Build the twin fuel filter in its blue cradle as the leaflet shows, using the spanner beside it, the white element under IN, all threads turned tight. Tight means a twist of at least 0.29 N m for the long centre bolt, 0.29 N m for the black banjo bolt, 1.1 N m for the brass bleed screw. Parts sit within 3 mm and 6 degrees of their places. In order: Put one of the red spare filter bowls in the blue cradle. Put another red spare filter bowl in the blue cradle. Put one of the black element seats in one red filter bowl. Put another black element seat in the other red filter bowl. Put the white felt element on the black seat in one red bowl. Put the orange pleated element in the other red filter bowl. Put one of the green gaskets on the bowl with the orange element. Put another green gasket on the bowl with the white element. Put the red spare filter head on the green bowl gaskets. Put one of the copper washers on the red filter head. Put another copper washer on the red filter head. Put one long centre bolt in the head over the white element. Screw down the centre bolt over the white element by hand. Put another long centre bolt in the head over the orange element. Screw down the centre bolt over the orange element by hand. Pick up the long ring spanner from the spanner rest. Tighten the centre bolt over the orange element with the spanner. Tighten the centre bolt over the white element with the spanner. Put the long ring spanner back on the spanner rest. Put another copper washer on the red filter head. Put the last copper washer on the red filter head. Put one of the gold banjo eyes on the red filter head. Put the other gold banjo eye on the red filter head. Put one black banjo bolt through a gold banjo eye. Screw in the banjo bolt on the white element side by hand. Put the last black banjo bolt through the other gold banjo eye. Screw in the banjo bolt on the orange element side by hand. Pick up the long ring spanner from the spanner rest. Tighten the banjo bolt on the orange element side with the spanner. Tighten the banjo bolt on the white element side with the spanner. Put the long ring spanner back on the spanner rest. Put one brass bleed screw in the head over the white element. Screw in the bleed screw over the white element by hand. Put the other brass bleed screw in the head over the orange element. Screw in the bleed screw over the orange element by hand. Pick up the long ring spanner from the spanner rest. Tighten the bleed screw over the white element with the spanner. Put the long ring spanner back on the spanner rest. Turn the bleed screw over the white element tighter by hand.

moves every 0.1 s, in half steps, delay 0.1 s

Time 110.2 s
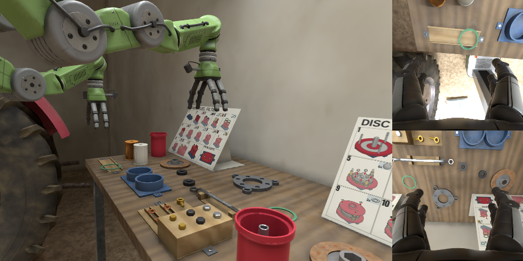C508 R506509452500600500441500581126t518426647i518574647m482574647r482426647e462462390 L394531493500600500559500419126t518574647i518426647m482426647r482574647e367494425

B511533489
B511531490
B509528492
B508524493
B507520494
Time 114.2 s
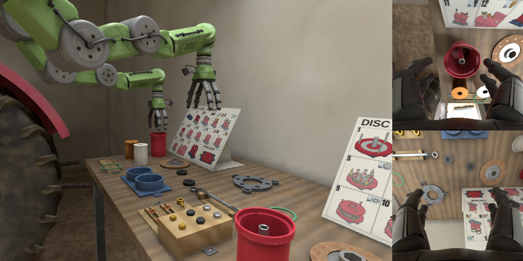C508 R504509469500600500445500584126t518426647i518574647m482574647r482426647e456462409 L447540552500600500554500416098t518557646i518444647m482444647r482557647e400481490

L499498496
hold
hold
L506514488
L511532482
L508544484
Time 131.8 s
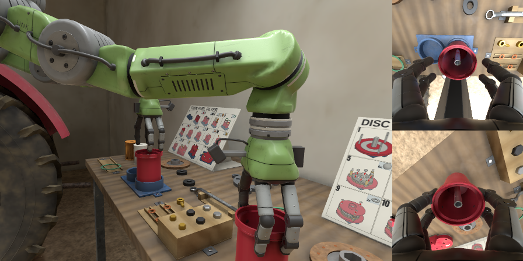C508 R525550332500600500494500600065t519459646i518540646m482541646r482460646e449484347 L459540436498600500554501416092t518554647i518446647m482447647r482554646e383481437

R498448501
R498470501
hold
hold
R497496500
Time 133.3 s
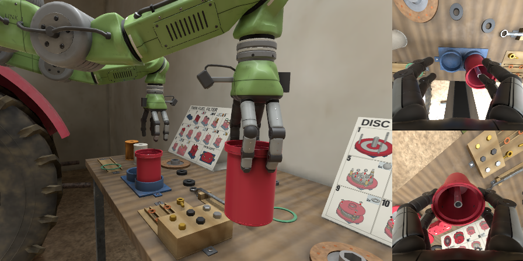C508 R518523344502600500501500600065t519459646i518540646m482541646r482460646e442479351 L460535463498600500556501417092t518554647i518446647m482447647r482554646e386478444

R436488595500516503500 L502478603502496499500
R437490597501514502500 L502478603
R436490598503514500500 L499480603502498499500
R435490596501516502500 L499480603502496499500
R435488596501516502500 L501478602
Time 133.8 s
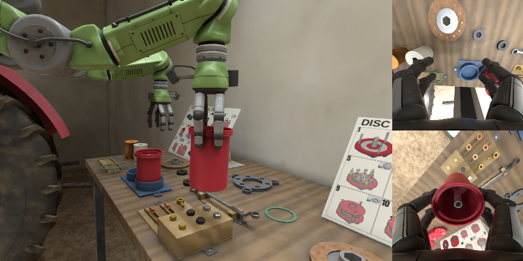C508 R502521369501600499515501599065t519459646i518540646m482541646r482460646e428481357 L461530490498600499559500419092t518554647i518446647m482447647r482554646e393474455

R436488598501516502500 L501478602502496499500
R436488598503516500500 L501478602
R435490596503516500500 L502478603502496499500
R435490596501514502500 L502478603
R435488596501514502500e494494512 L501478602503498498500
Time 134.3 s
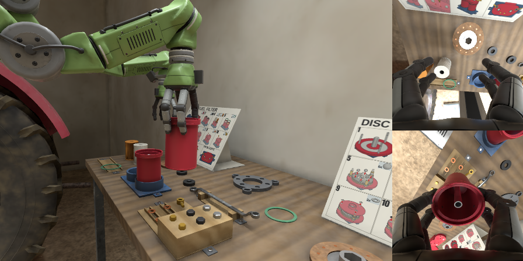C508 R486519395502600499529500596065t519459646i518540646m482541646r482460646e421483359 L462525518498600499561500421092t518554647i518446647m482447647r482554646e402467471

R435488596501516502500e496490515 L503478600502496496500
R435488596503516500500 L501482582
R435488596503516500500e506494525 L499488543
R435488593503516500500e508490531
R434488592504516502500e509488538
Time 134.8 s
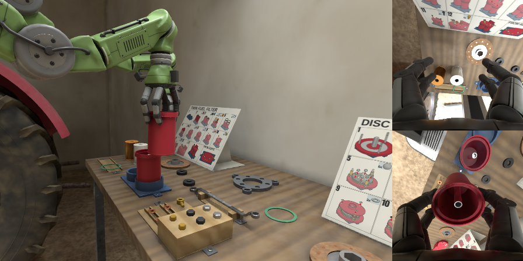C508 R470516420502600499543500590065t519459646i518540646m482541646r482460646e421481365 L462521535500600499562499422092t518554647i518446647m482447647r482554646e406461482

R435488593503514500500e509492546
R436488595503514500500e509486553 Le503514500
R436490595503516500500e507484557
R436488595503516500500e501482559
R440500587503514500500e499486556 L499498498
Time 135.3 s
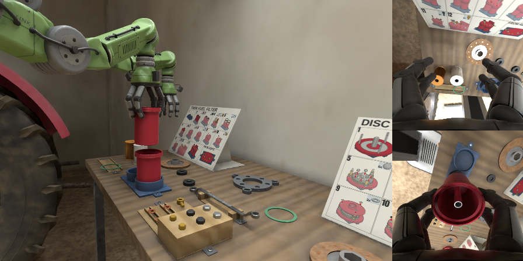C508 R453515445502600500555499583065t519459646i518540646m482541646r482460646e423477378 L462521534500600500562500422092t518554647i518446647m482447647r482554646e406463481

R451530571503512500500
R465560546503508500500e497532530 Le502498503
R483578520
R494588502
R498590497
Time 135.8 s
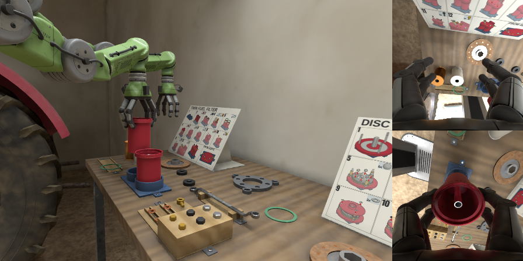C508 R446531456502600500560499580065t519459646i518540646m482541646r482460646e422485384 L462522534500600500562500422092t518554647i518446647m482447647r482554646e406462481

R498574497
R498538497
R499508498
hold
hold
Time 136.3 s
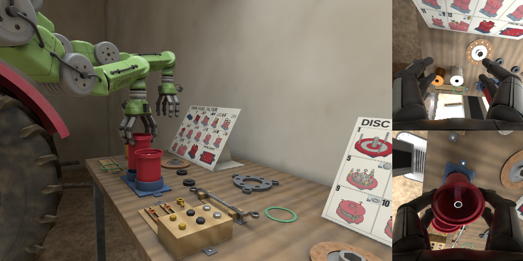C508 R446541456502600500560499580065t519459646i518540646m482541646r482460646e422490383 L462522534500600500562500422092t518554647i518446647m482447647r482554646e406462481

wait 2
R501498494 L501498494
hold
L501496494
L499496496
hold
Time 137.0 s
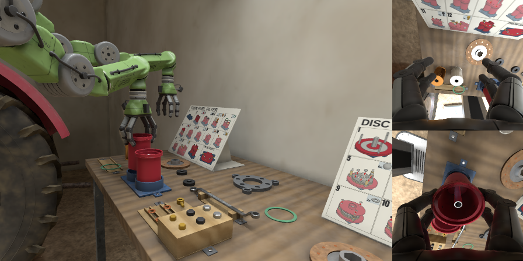C508 R446541456502600501560498580065t519459646i518540646m482541646r482460646e422490383 L463521534500600500562500422092t518554647i518446647m482447647r482554646e406462481

R500498497
R500508497
R499520496499500498500
R499530496
R500534497
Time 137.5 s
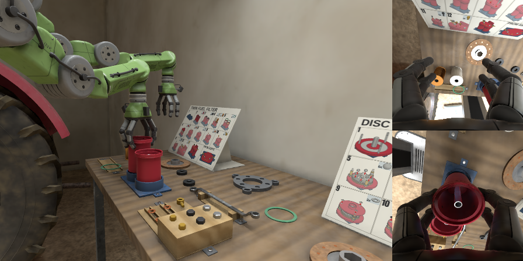C508 R446545456502600500560499580065t519459646i518540646m482541646r482460646e422492383 L462521534500600500562500422092t518554647i518446647m482447647r482554646e406462481

R499534496
R499528496
R499516496
hold
hold
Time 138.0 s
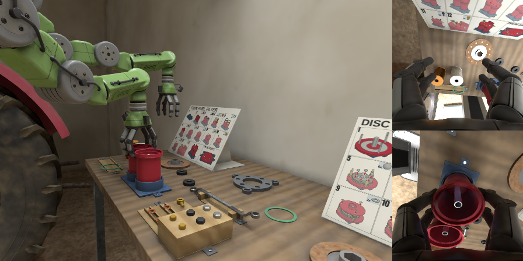C508 R446551456503600500560498580065t519459646i518540646m482541646r482460646e421494382 L462521534500600500562500422092t518554647i518446647m482447647r482554646e406462481

hold
R500504497t500523496i500462490m500462490r500536491
Rt500509499i500485498m500485498r500514498
R499502496t500499500i500500501m500501500r500500501
Ri500501500m500501500r500499500
Rt500499500i500501500m500501500r500499500
Rt500499500i500501500m500501500r500498500
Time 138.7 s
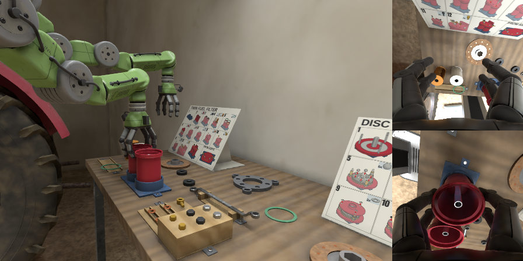C508 R446552456503600500560498580070t519457646i518543647m482544646r482458646e421494382 L462521534500600500562500422092t518554647i518446647m482447647r482554646e406462481

Rt500496500i500504500m500504500r500494500
Rt500489500i500511500m500511500r500488500
Rt499488500i500513500
Rt500493501i500508500m500507500
Ri500502500m500502500
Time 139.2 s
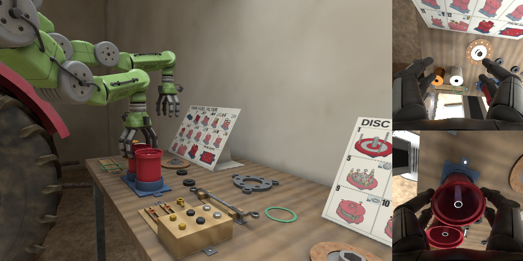C508 R446552456502600500560499580093t518445646i518554647m482553646r482448646e421494382 L462521534500600500562500422092t518554647i518446647m482447647r482554646e406462481

Rt500501500
Rt500501500
hold
R500496497
R500482497
R499462498
R499444498
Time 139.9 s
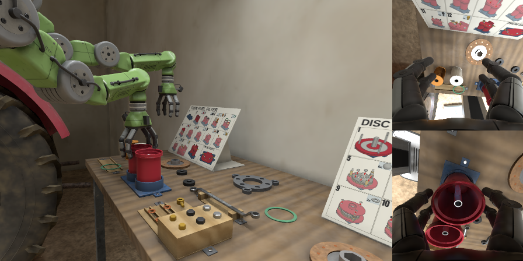C508 R447549456502600500560498580093t519446647i518554647m482554646r482446646e421493382 L462521534500600500562500422092t518554647i518446647m482447647r482554646e406462481

R498438497
R499456496
hold
R500496497
hold
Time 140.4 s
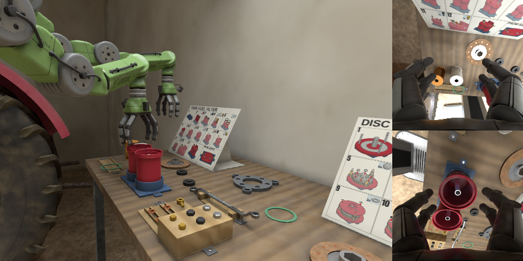C508 R446539456502600500560498580093t519446647i518554647m482554646r482446646e422490383 L462521534500600500562500422092t518554647i518446647m482447647r482554646e406462481

R502498496 L501500494t500498500i500502500m500502500r500498500
R521490472500506500500 L505514476t500496500i500506500m500505500r500494500
R545478444500510500500 L514530455500502500500t500499500i500502500m500501500r500498500
R563484423500514500500 L519540441i500502500m500502500r500497500
R568498417500514500500 L521538442503504500500t500492500i500513500m500513500r500487500
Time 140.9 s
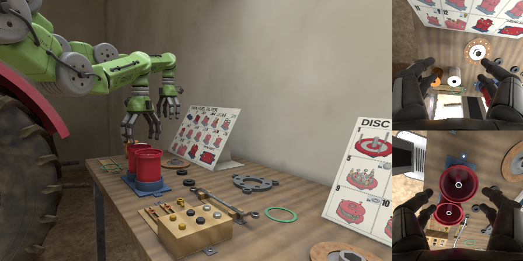C508 R453537449502600500563498577093t519446647i518554647m482554646r482446646e423490377 L464526528500600499562499421086t518552647i518450647m482449647r482551646e406466477

R569510416500516500500e503502458 L520540443t500499500i500502500m500501500r500498500
R569514419498516501500 L518542444500502500500t500496500i500504500m500504500r500496500e502530473
R569514419498514501500e505500484 L517542445499502498500t500498500e504532475
R569516419499514498500e504502472 L518544447499502498500i500503500m500504500r500497500
R567514420499516498500e504502475 L521540447500504500500t500497500e503508488
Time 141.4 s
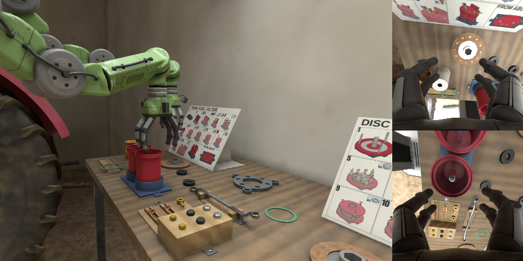C508 R471539427501600500573499568093t519446647i518554647m482554646r482446646e423491367 L470537514500600500560500420076t518547647i518455647m482455647r482545646e406473469

R568514417500516500500e504500489 L518542444t500496500i500505500m500505500r500495500e506520475
R569514419500514500500e512504486 L520540443t500496500m500504500e505516486
R566516418500514500500 L518542444500502500500t500495500i500505500m500505500r500495500
R566516421499516498500 L519540446500504497500t500495500i500504500m500504500r500496500
R564520425497516500500 L517542445t500495500i500505500m500505500r500495500
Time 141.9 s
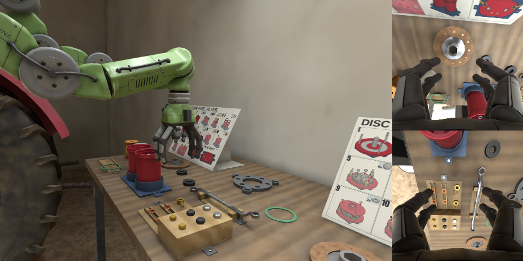C508 R491544404500600501583499556093t519446647i518554647m482554646r482446646e426492363 L476550498500600500558500418063t518540647i518461647m482461647r482539646e408477463

R559530431497514500500 L517540445500502500500t500495500i500504500
R549540441499512498500 L518540447500502500500t500494499i500508499m500508499r500492499
R528530464499508498500 L519540446500504500500t500485497i500522495m500522495r500478495
L518542444t500497500i500503500m500504500r500497500
R499498498 L518540447499502498500t500497500i500503500m500503500r500497500
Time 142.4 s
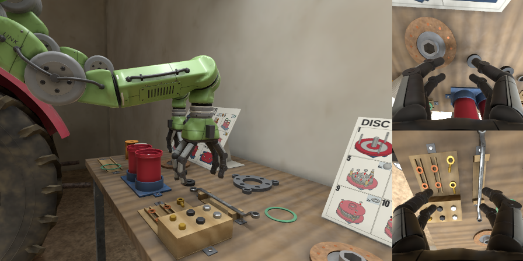C508 R501551392500600500587500549093t519446647i518554647m482554646r482446646e430494362 L481560485499600500556501417038t518529645i518475645m482475645r482525644e412480457

L515540449499502498500t500503501i500493502m500493502r500507502
L510524467500502497500t500500501r500503501
Li500497501r500503501
hold
L497498500
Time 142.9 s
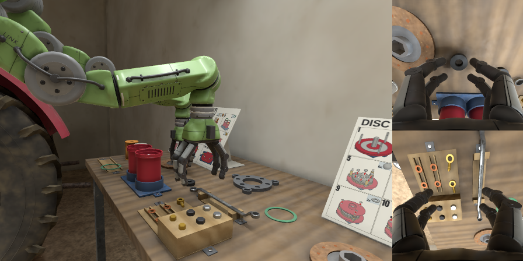C508 R501551392500600500587500549093t519446647i518554647m482554646r482446646e430494362 L484567477500600500555500416044t518530647i518470647m482471646r482530646e414481454

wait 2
L498498501
R497500502 L497498502
hold
R497498502
hold
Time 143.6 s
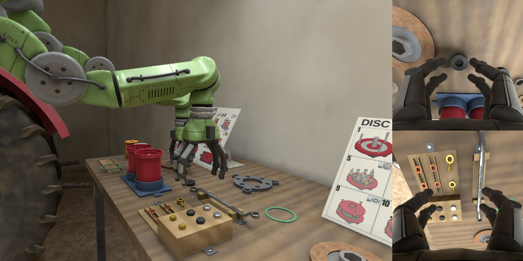C508 R501551393500600500587500549093t519446647i518554647m482554646r482446646e430494362 L484567477500600500555500416044t518530647i518470647m482471646r482530646e413481454

hold
L500516497
L501532494
L499536496
L499530498
L499516498
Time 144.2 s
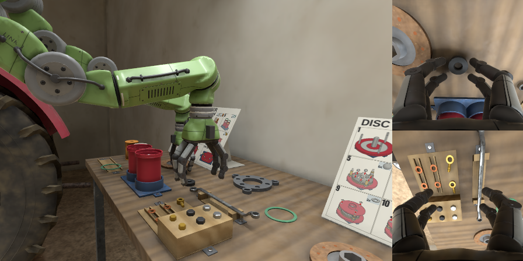C508 R501551393500600500587500549093t519446647i518554647m482554646r482446646e430494362 L484573477500600500555500416044t518530647i518470647m482471646r482530646e416481455

L496504498
hold
Lt500497500i500503500m500502500r500497500
Lt500494500i500505500m500504500r500495500
Li500505500
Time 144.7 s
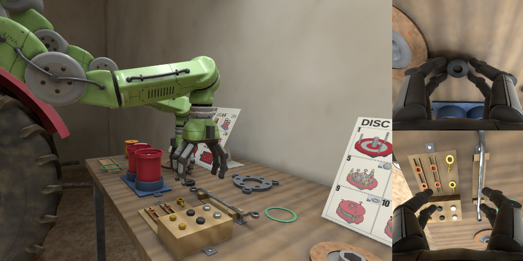C508 R501551393500600500587500549093t519446647i518554647m482554646r482446646e430494362 L484574476500600500555500416042t518528647i518471647m482471646r482529646e416481455

Lt500494500i500505500m500504500r500495500
Lt500494500i500505500m500504500r500495500
Lt500494500i500505500m500504500r500495500
Lt500494500i500505500m500504500r500495500
Lt500500499i500501500m500499500r500495500
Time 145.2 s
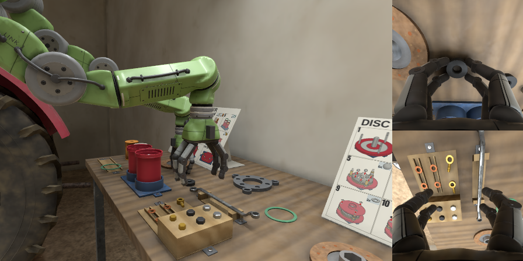C508 R501551393500600500587500549093t519446647i518554647m482554646r482446646e430494362 L484574476500600500555500416027t518520647i518477647m482476646r482522646e416481455

Lr500495500
Lt500494498i500507498m500507498r500495498
Lt500489497i500514496m500513497r500490496
Lt500491498i500512497m500511498r500492497
L497496500t500492497i500512496m500511497r500490496
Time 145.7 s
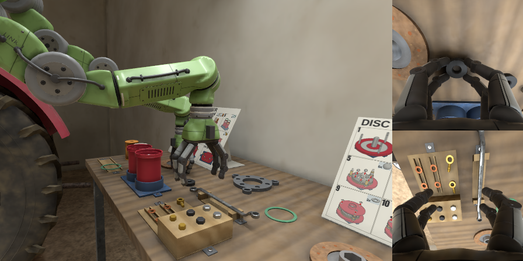C508 R501551393500600500587500549093t519446647i518554647m482554646r482446646e430494362 L484575476500600500555500416023t519518646i518479647m482477646r482519646e416481455

L497484500t500491497i500513495m500512496r500489496
L497468500
L497454500i500512496e488500497
L497448500i500513496r500488496e488498497
L497464500t499490496i500514495m500513496r500486495e494498499
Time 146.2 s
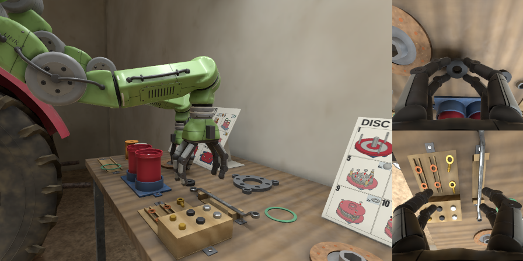C508 R501551393500600500587500549093t519446647i518554647m482554646r482446646e430494362 L484567476500600500555500416022t519517646i518479646m482478646r482519646e413482454

Lt499489496i500516494m500515495r500485494
Lt499490496i500514495m500514496r500487495
Lt500492497i500512496m500511497r500489496
L497492500r500490497
L492460496
